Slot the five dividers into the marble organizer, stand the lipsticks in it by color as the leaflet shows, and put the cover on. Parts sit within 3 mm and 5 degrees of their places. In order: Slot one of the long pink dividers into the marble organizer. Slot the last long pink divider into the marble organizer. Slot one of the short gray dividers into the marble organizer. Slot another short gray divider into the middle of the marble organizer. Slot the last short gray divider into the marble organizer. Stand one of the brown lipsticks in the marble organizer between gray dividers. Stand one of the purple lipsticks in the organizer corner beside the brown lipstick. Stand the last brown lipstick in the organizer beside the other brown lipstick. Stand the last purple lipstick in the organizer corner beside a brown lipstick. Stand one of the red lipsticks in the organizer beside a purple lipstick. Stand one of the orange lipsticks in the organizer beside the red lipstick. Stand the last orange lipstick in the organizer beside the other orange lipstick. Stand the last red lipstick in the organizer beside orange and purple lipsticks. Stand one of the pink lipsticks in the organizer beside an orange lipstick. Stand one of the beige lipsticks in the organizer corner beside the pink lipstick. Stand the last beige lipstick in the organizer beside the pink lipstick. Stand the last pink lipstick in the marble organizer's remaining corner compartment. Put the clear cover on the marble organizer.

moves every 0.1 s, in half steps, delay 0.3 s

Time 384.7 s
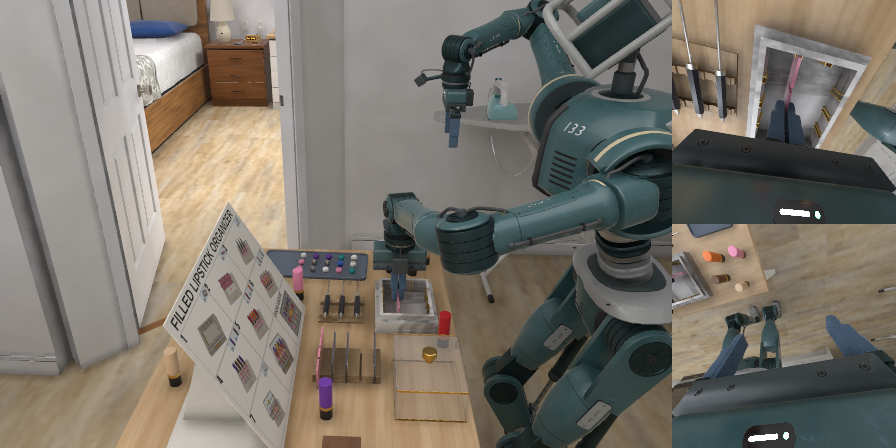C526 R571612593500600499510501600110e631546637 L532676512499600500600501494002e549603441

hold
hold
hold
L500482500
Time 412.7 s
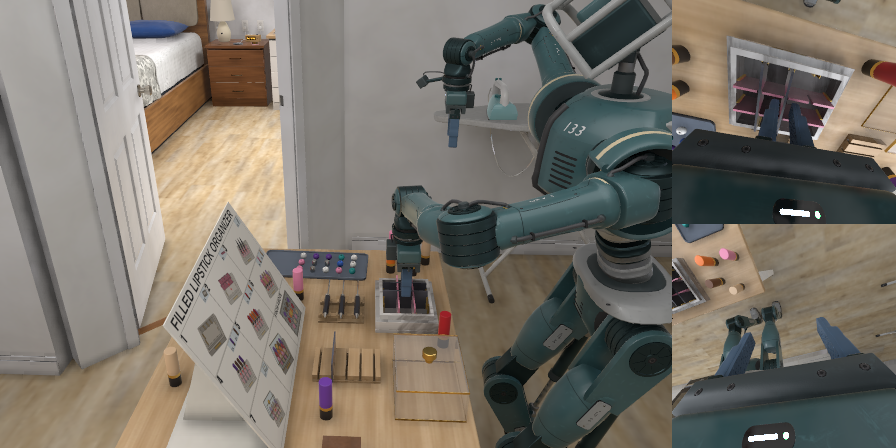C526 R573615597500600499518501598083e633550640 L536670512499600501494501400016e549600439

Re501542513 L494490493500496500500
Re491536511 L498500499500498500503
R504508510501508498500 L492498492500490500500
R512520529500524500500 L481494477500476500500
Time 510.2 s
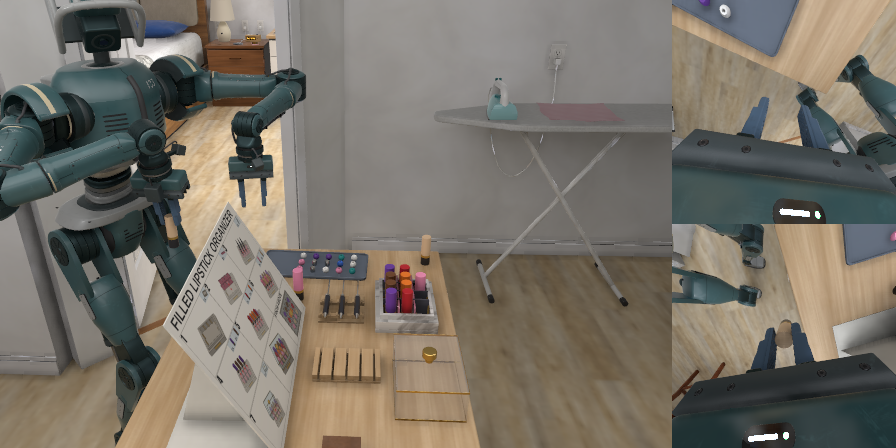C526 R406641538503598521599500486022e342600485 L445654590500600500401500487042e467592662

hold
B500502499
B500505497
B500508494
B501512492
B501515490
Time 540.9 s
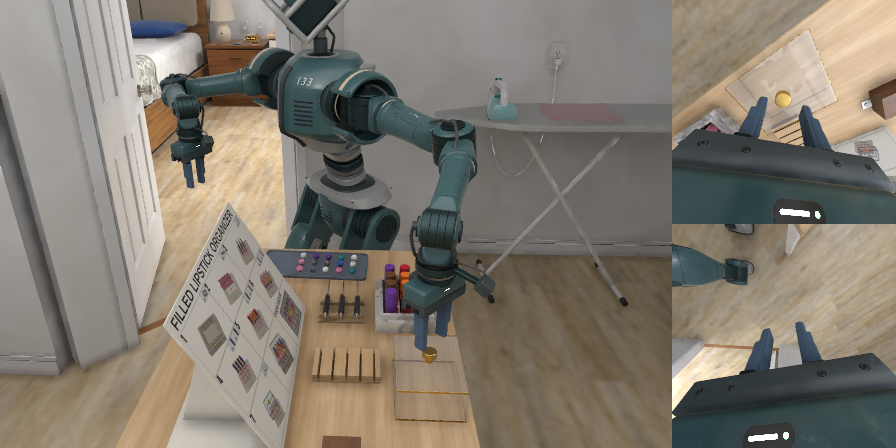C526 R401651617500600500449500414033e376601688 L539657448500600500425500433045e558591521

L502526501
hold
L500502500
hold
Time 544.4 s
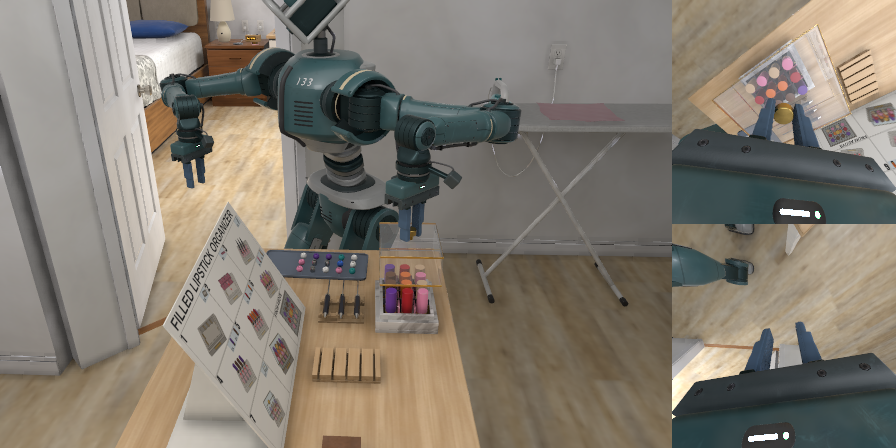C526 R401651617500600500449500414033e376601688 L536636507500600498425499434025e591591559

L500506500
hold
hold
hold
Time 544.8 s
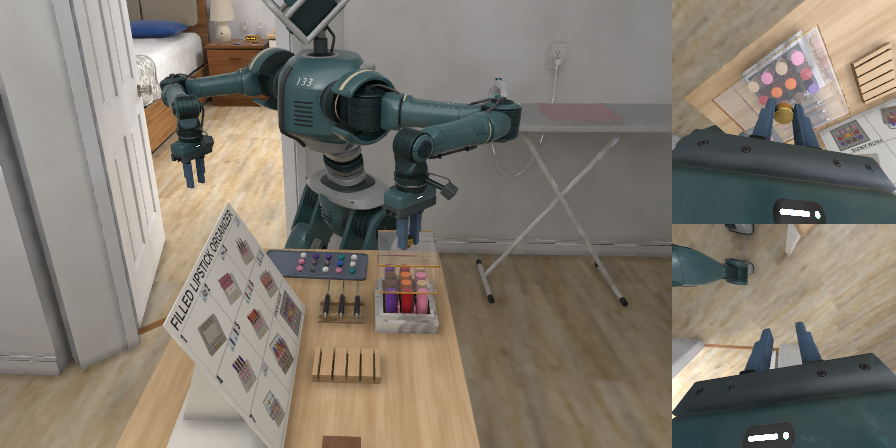C526 R401651617500600500449500414033e376601688 L536643511500600499425499434025e592591562

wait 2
L502518501
L502536501
Re500498500 L501546498e500506500
L501546498e499506497
L500536500e497504497
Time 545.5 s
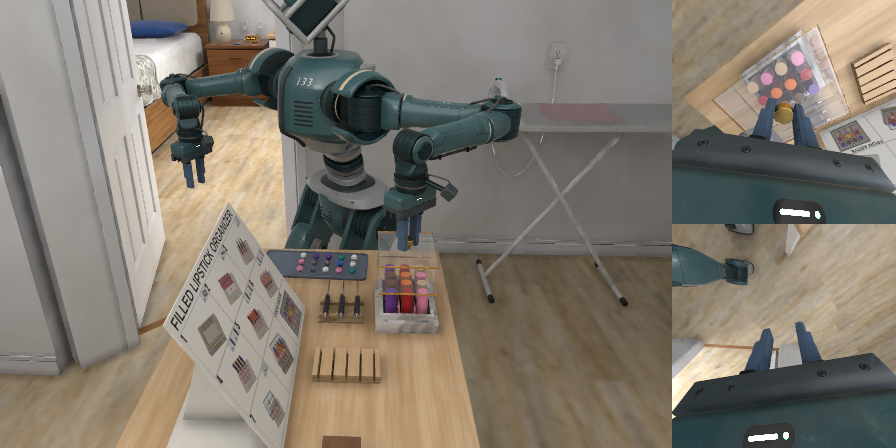C526 R401651617500600500449500414033e376601688 L536645511500600499425500434025e592591562

L499522502
L500508500
L500502500
L500500500502500501500
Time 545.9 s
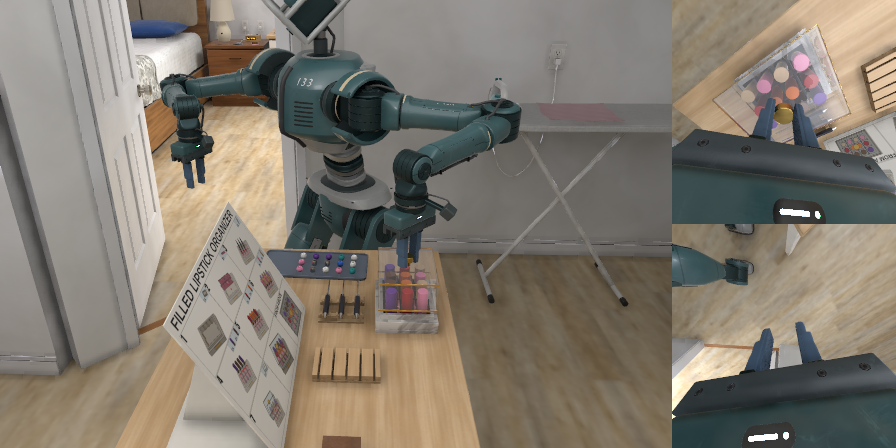C526 R401651617500600500449500414033e376601688 L537654511500600499425500434025e592591562

hold
hold
hold
L500502500
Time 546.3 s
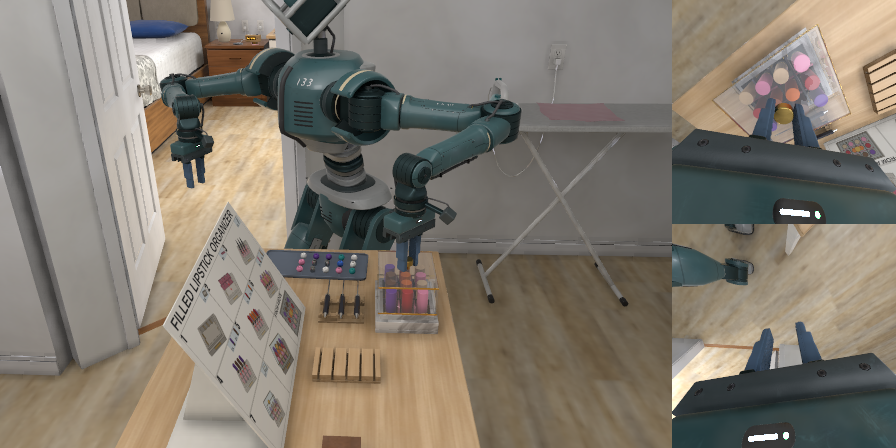C526 R401651617500600500449500414033e376601688 L536656511500600500425500434025e592591561

L500506500
L500508500
L500508500
L500508500
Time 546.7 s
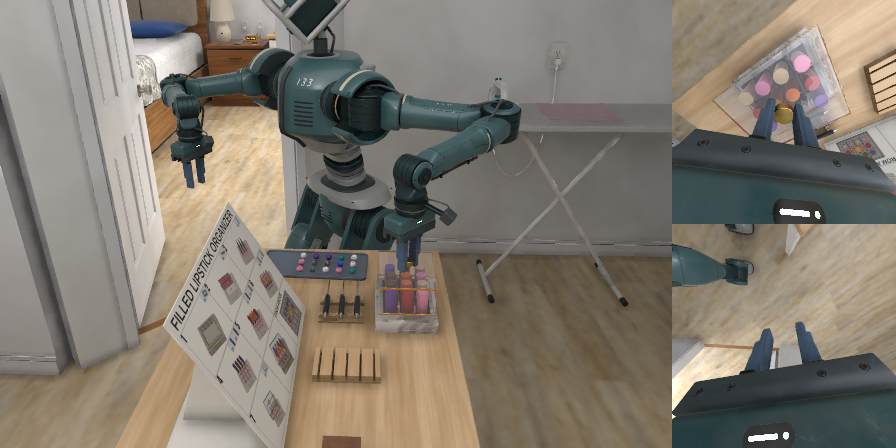C526 R401651617500600500449500414033e376601688 L536656511500600500425500434025e592591561

L500508500
L500508500
L499508502
hold
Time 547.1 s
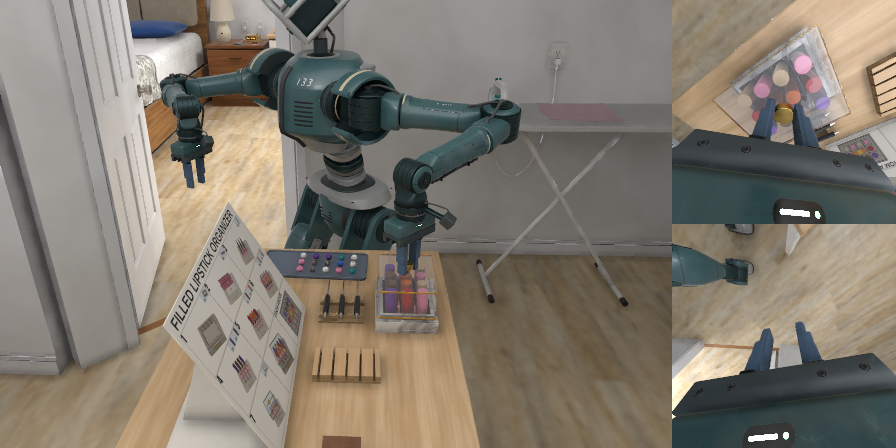C526 R401651617500600500449500414033e376601688 L537658511500600500425500434025e592591561

L500500500
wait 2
L500502500500500500517
hold
L500500500
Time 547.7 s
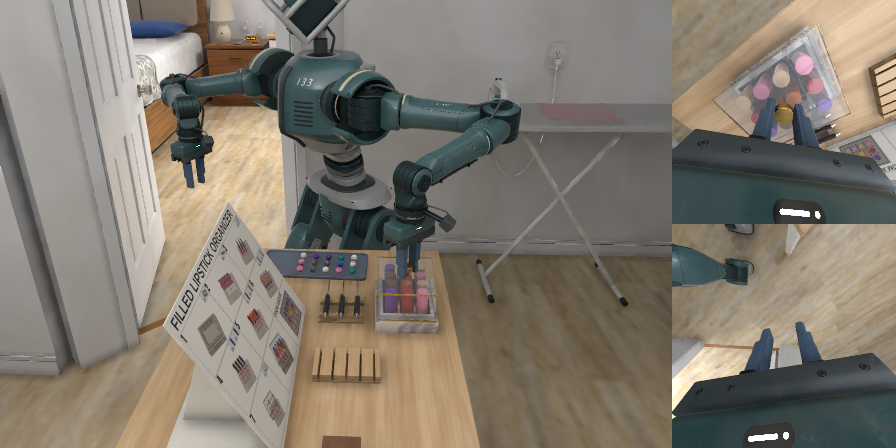C526 R401651617500600500449500414033e376601688 L537660511500600500425500434025e592591561

hold
hold
hold
L500488500
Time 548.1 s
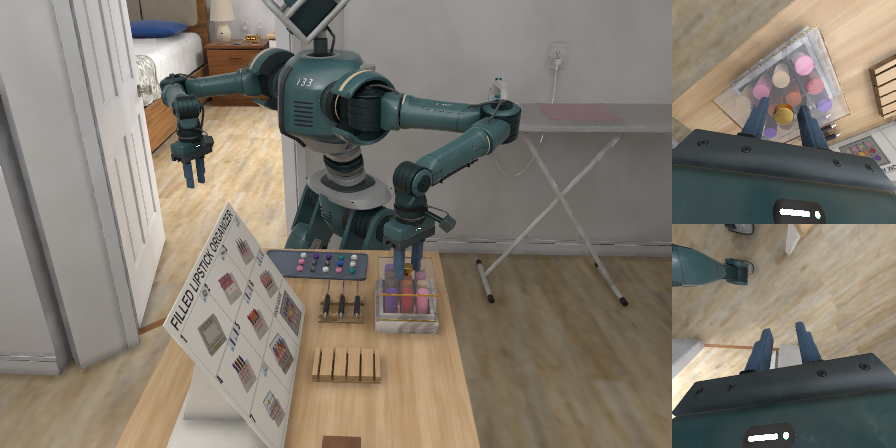C526 R401651617500600500449500414033e376601688 L537660511500600500425500434042e592591561

L500466500
L498438495500500500518e501504503
L493408486e498502490
L483404463e484496459
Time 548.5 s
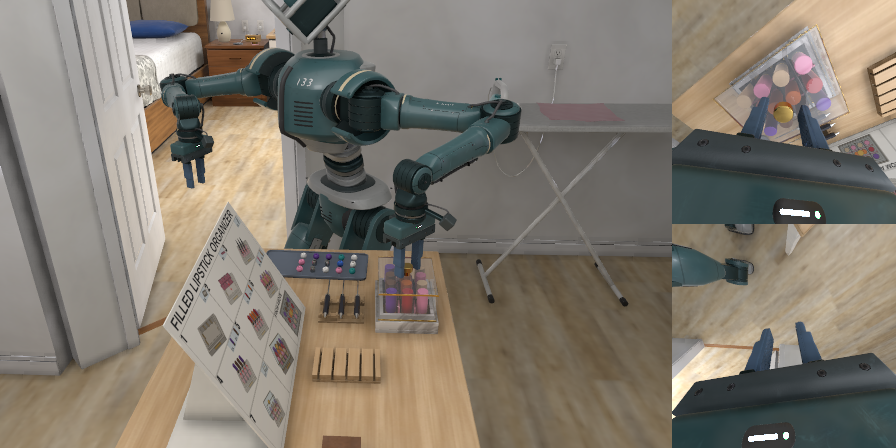C526 R401651617500600500449500414033e376601688 L536658511500600500425500434042e592591561

L467420432e467496424
L456450406e453496405
L451482393e441494402
L456508408
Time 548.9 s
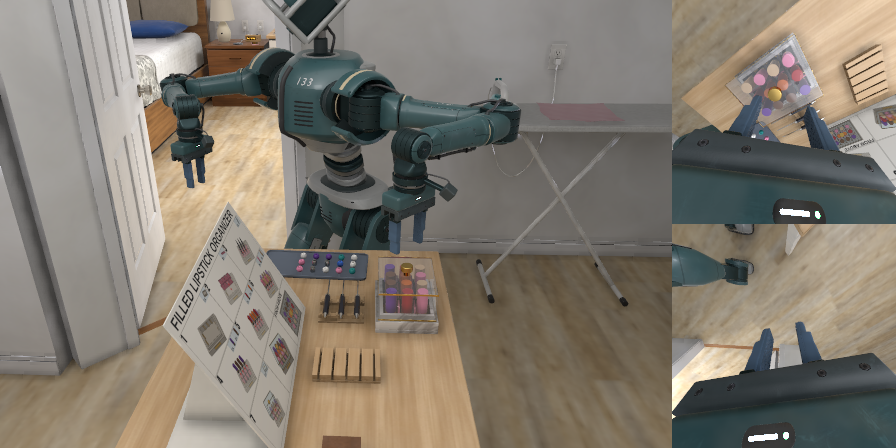C526 R401651617500600500449500414033e376601688 L534639505500600500425499434060e591591558

L469524438
L485522468
L496512488
L499504497498500499500
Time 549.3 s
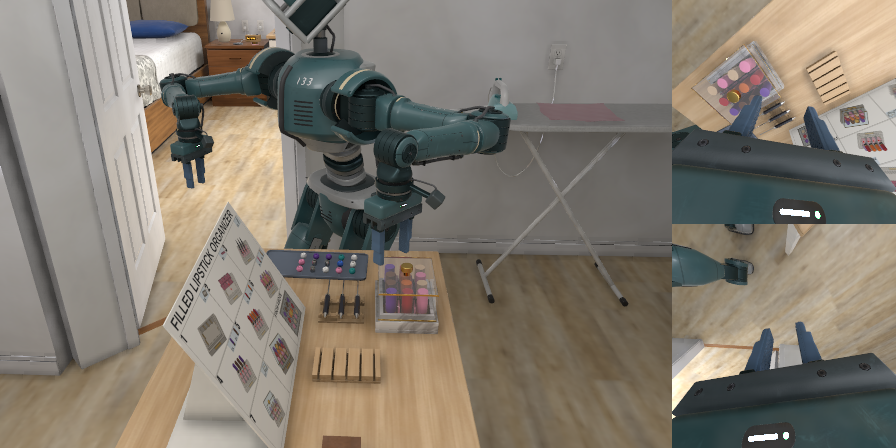C526 R401651617500600500449500414033e376600688 L524636485499600501425500434060e579590539

hold
hold
hold
hold
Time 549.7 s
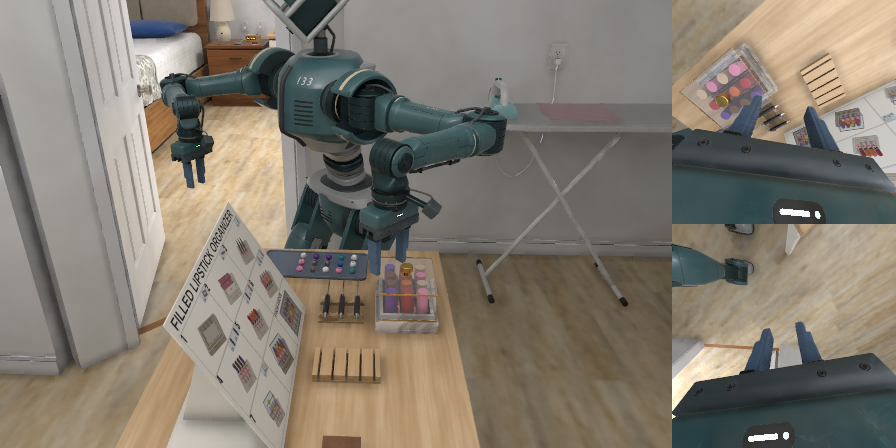C526 R401651617500600500449500414033e376600688 L523639483500600500425500434060e577589536

hold
hold
hold
hold
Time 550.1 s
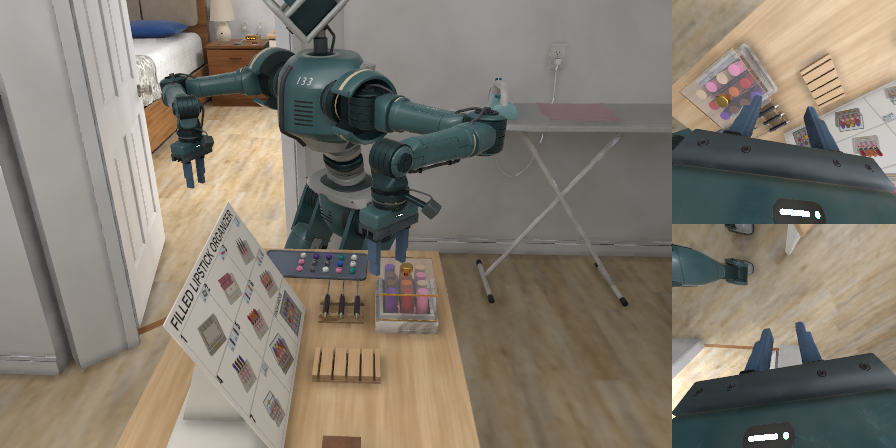C526 R401651617500600500449500414033e376600688 L523639483500600500425500434060e577589536

hold
hold
hold
hold
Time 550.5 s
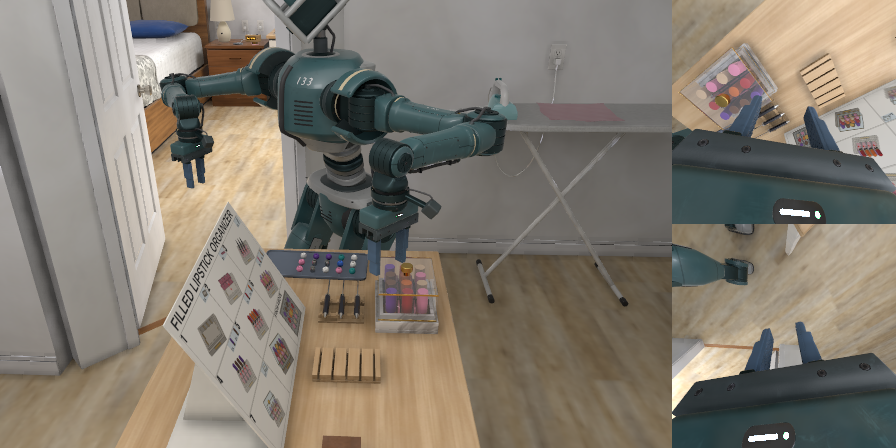C526 R401651617500600500449500414033e376600688 L523639483500600500425500434060e577589536

done
